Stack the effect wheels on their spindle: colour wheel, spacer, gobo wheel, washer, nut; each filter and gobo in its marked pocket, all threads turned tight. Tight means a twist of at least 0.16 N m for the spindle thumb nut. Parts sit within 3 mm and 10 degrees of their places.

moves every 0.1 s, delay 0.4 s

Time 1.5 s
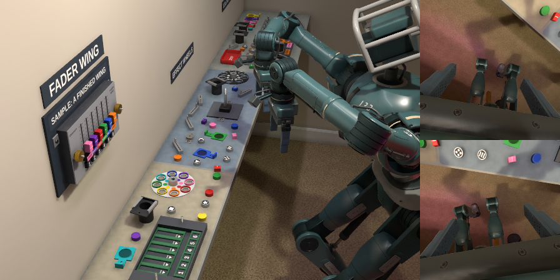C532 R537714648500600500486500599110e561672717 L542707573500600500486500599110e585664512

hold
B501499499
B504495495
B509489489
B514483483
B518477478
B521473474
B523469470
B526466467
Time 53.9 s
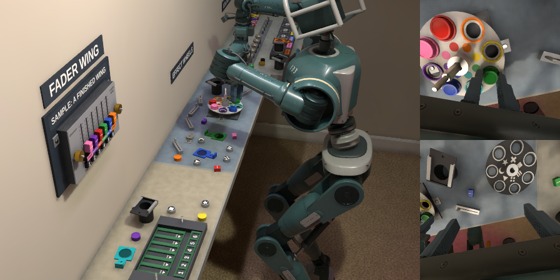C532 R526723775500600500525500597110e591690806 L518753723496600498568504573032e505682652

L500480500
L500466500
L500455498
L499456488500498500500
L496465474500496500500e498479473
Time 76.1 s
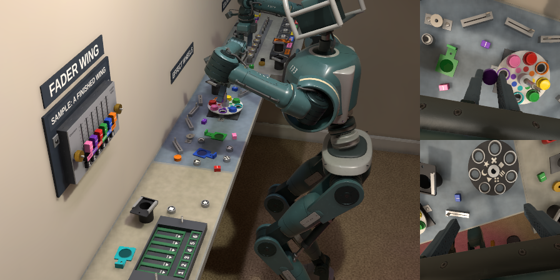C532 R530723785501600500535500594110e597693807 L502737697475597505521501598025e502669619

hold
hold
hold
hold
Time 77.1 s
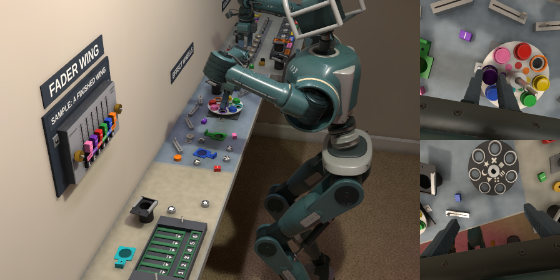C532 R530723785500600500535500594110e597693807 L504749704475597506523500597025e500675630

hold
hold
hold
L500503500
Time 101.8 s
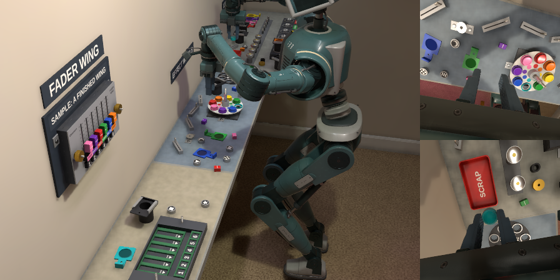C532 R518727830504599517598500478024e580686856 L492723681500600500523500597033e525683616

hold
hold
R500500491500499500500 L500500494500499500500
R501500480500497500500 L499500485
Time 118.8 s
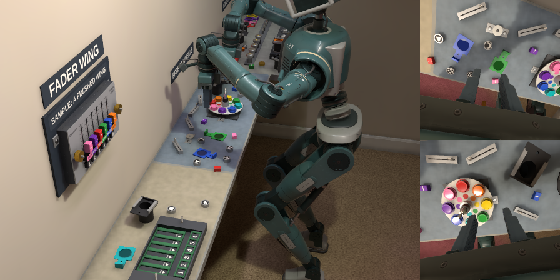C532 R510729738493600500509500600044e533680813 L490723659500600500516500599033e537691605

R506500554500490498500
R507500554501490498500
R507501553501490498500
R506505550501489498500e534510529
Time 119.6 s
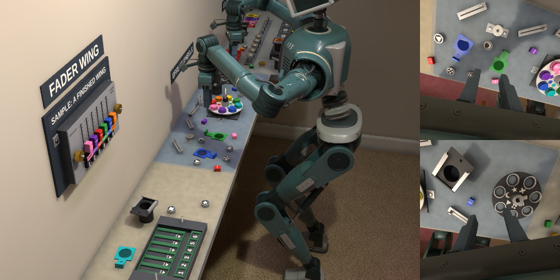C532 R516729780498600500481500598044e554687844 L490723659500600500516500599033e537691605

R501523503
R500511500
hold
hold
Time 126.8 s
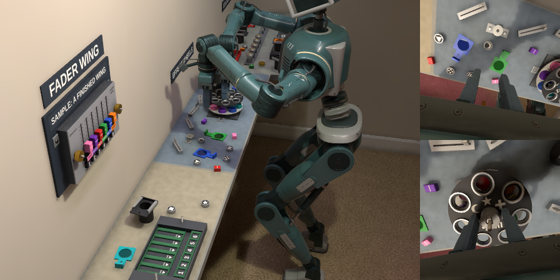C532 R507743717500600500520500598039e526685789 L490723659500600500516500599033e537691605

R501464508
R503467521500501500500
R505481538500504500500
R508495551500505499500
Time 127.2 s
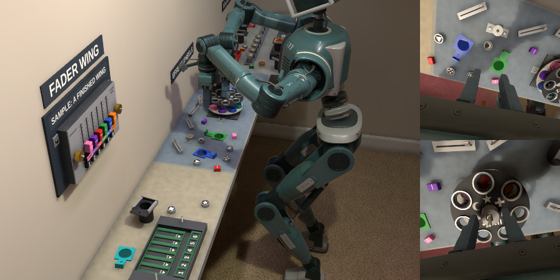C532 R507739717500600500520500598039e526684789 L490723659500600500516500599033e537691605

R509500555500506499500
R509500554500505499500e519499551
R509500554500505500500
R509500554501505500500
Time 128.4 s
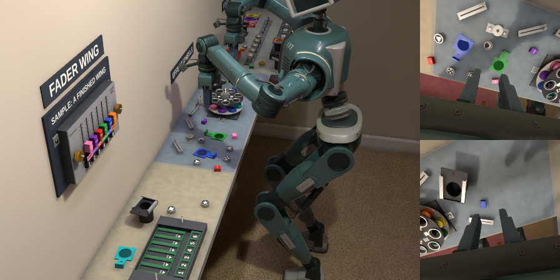C532 R517728773499600499538501592031e549682837 L490723659500600500516500599033e537691605

R508500554501505500500
R508500554501505500500
R508500554500505500500
R508500555500506500500
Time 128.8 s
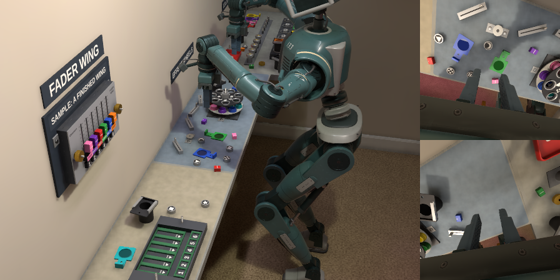C532 R520728796500600499545500590031e566686851 L490723659500600500516500599033e537691605

R508500554501506500500
R508500554501505500500
R508500554501505500500
R508500554501505500500
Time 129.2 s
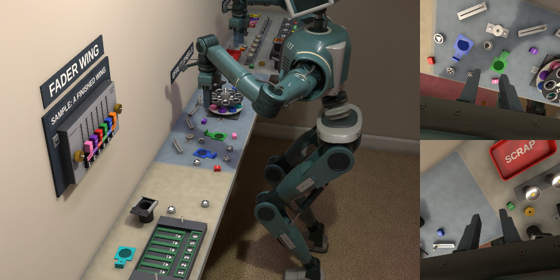C532 R525729821500600499552501585031e587693859 L490723659500600500516500599033e537691605

R508500554501505500500
R508499554501505500500
R508500554501505500500
R508501555501506500500
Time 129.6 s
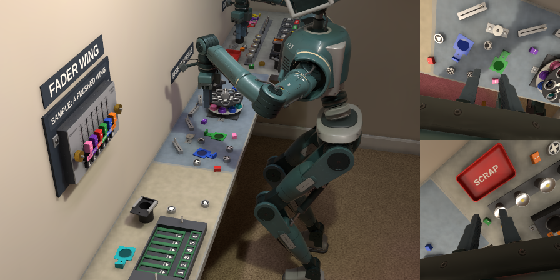C532 R528729841500600500558500582031e596696861 L490723659500600500516500599033e537691605

R508503555501507500500e504498499
R507511548501506500500
R505524537
R504532523
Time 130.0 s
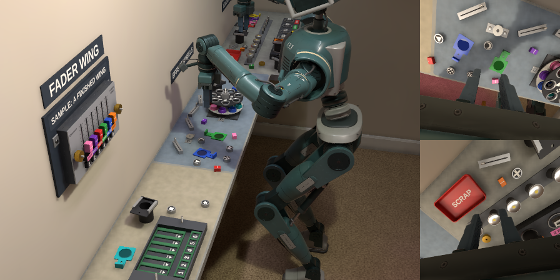C532 R532729863500600500563500577031e602698861 L490723659500600500516500599033e537691605

R502527510
R500517502
hold
hold
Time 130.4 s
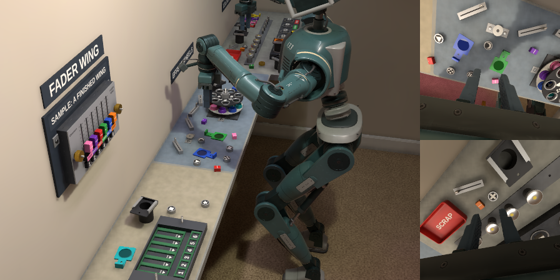C532 R535737882500600500568500573031e605700861 L490723659500600500516500599033e537691605

hold
R500506499
R500514499
R501524500
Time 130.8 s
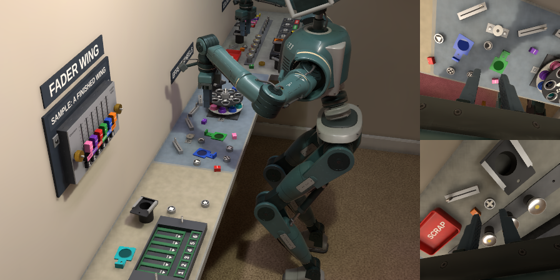C532 R535742883500600500568500573031e605701861 L490723659500600500516500599033e537691605

R501529500
R501527499499500500500
R500521499
R500515500
R500511500
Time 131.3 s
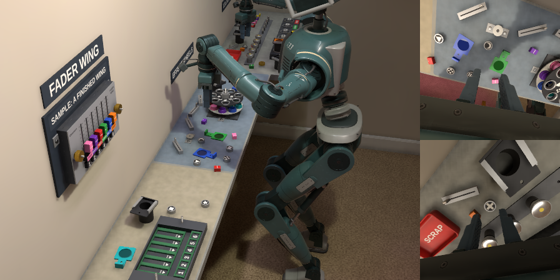C532 R535747883500600500568500573031e606701861 L490723659500600500516500599033e537691605

R500505500
R500502500
hold
R500500500500500500483
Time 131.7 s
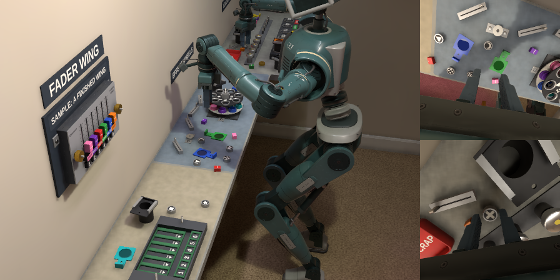C532 R535756882500600500568500573031e607703861 L490723659500600500516500599033e537691605

hold
hold
hold
hold
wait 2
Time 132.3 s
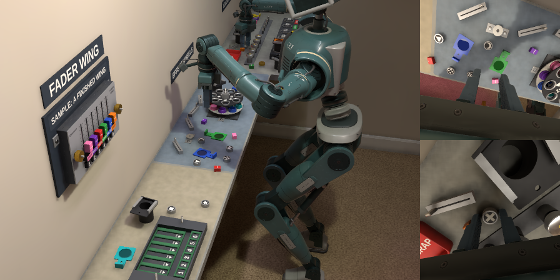C532 R535758882500600500568500573031e607703861 L490723659500600500516500599033e537691605

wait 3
R500491500
R500480500
R499465500
R499454499
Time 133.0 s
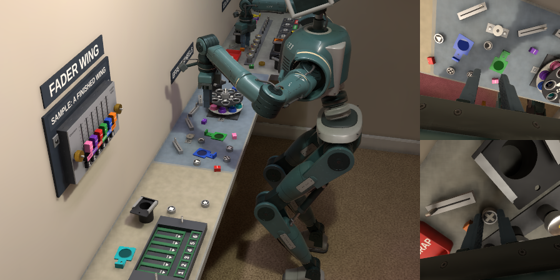C532 R535758883500600500568500573024e607703861 L490723659500600500516500599033e537691605

R497452488
R494458475
R491473460
R490488450
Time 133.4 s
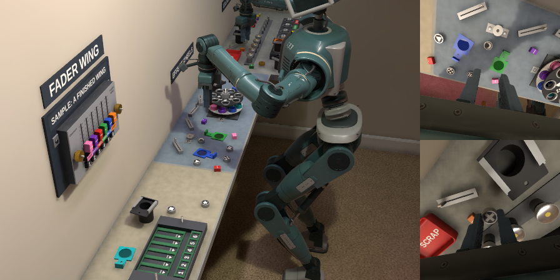C532 R535745882500600500568501573024e606701861 L490723659500600500516500599033e537691605

R489498445e493494499
R489500444
R488500444
R489501445
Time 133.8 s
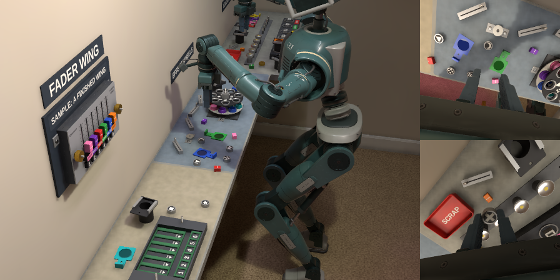C532 R533733871500600500568500573024e604700861 L490723659500600500516500599033e537691605

R489501445
R489501445
R488500445e471489495
R489500445
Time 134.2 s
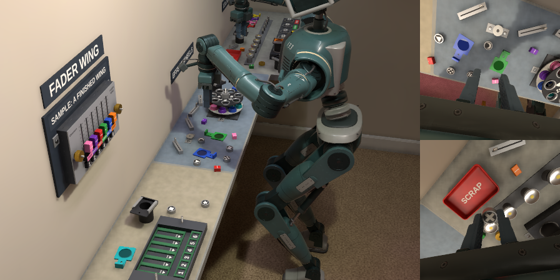C532 R527732845500600501568500573024e597697861 L490723659500600500516500599033e537691605

R489500445
R489500445
R489500445
R489500446499500500500e460488481
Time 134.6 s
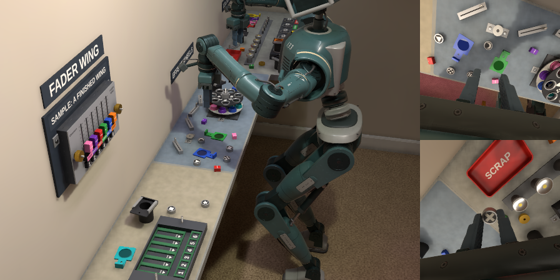C532 R523732825500600501568499573024e589694860 L490723659500600500516500599033e537691605

R489500446e460487477
R488500445e459488473
R488500445e459490469
R489500446e461491466
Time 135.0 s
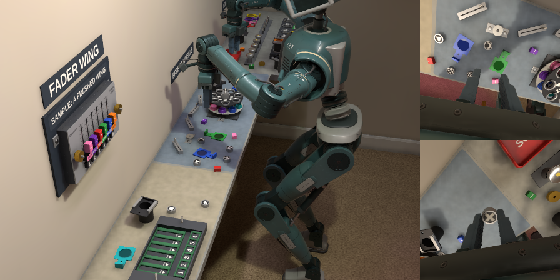C532 R518732802500600501568499573024e572690854 L490723659500600500516500599033e537691605

R489500445e463492463
R489500446e465493459
R488500446e468494457
R488500446e471495455
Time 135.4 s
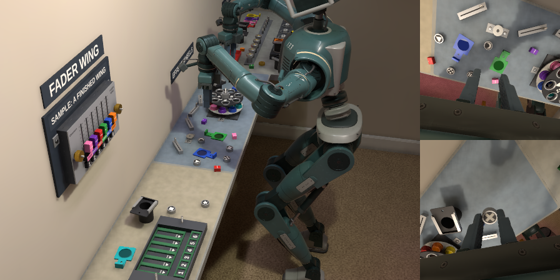C532 R512732777500600500568500573024e551684840 L490723659500600500516500599033e537691605

R488500446e474496452
R489500446e478497451
R489502448e482499452
R490504453
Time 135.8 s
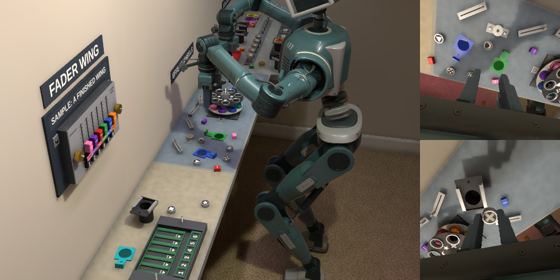C532 R507732757500600500568500573024e540682827 L490723659500600500516500599033e537691605

R493510469
R497514486
R499510497
R500504499
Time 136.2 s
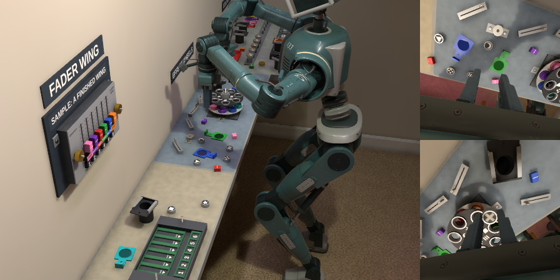C532 R503733735500600500568500573024e530681807 L490723659500600500516500599033e537691605

hold
hold
R501505501
R501509500
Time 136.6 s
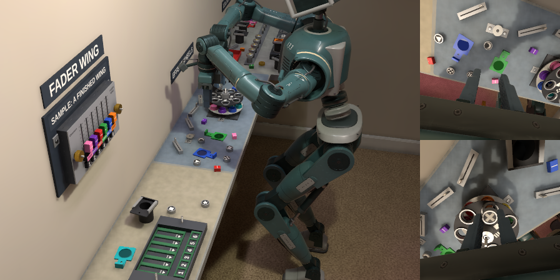C532 R501737729500600500568500573024e528683799 L490723659500600500516500599033e537691605

R501510500
R501509500499500499500
R500508500498500499500
R500507500497500499500
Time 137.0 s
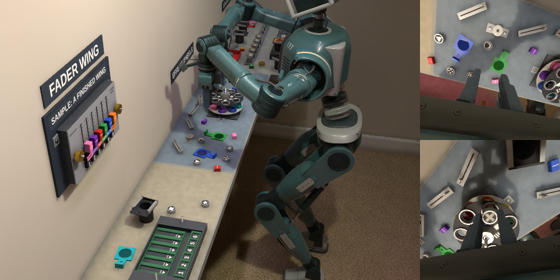C532 R501738728500600500568500573024e527683799 L490723659500600500516500599033e537691605

hold
hold
hold
R500500500 L493501497500502500500
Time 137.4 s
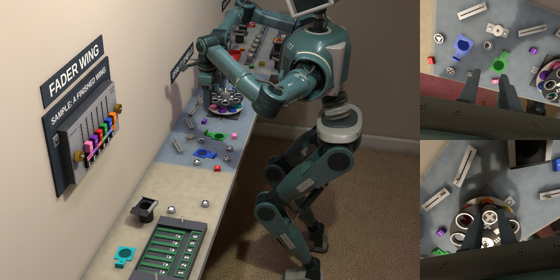C532 R501742728501600497568501573024e527686800 L490723659500600500516500599033e537691605

R500500500500500500510 L486505495500505500500
R500500500500500500508 L485520495500505500500
R500498500 L489535496500504500500
R500490500 L495543497
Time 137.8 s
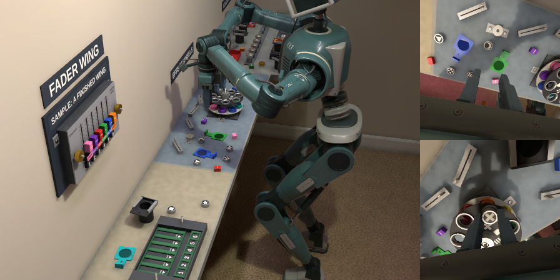C532 R502742728501600497568502573024e527686800 L490723659500600500516500599033e537691605

R500480500 L498542499e505508496
R500466503 L500534500
R501458508 L500522500
R505467525501496500500 L500511500
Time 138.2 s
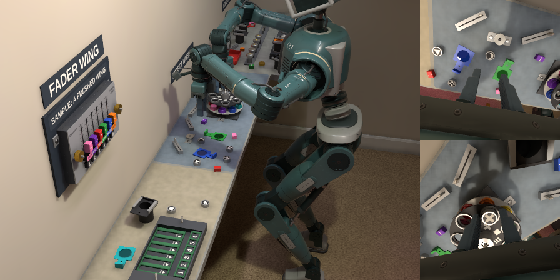C532 R502741728501600497568502573032e527686800 L485735656501600500523500597033e537695605

R510483542501492500500
R512494554501490500500
R513498556500490500500
R513499555500490500500e525504548
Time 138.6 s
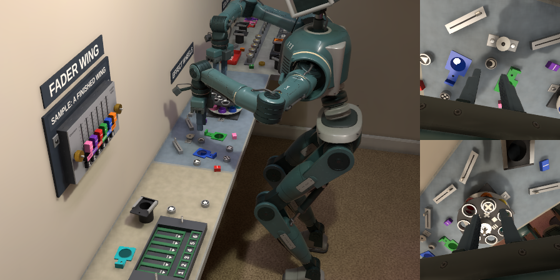C532 R503726733501600497567502574032e530679804 L485746656500600500523500597033e538696604

R513499555501490500500
R513498555501490500500
R513499555501490500500
R513499555501490500500
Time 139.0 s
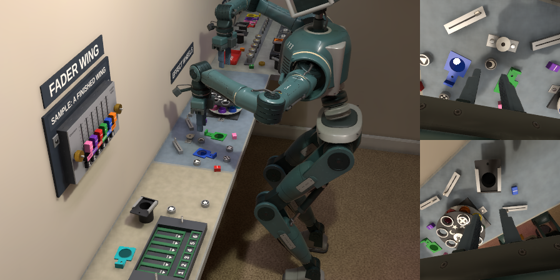C532 R508725755501600497556502583032e539681824 L485746656500600500523500597033e538696604

R513498555501490500500
R513498555501490500500e540509531
R512498555501490500500e541507527
R512498553501491500500
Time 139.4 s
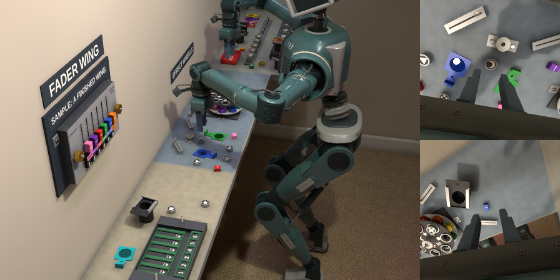C532 R514724778500600498543501590032e552684841 L485746656500600500523500597033e538696604

R511498549501491500500
R508499538501493500500
R505499526501495500500
R502500512
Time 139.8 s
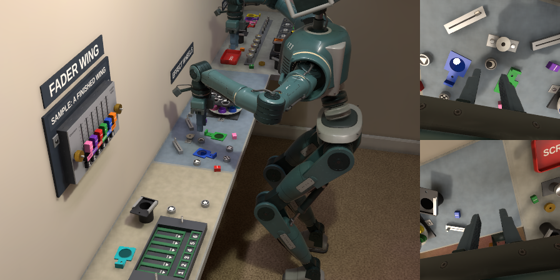C532 R519723801500600499530501595032e570688853 L485746656500600500523500597033e538697604

hold
hold
R500500500
L500501500
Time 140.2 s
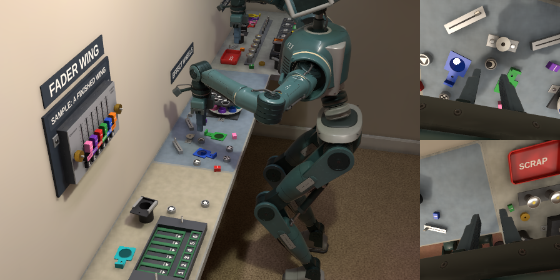C532 R522723813500600500523500597032e578691857 L485746656500600500523500597033e538697604

L499509501
L499518501
L499526501
L499528500
L500523500
L500515500
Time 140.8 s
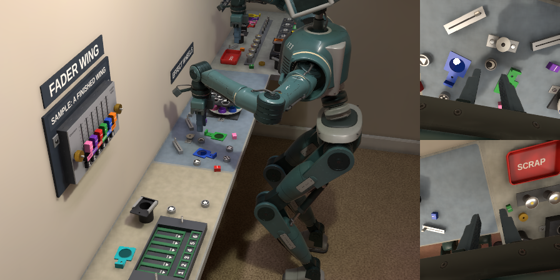C532 R522723813500600500523500597032e578691857 L485747657500600500523500597033e538697604

L500507500
hold
hold
L500500500500500500483
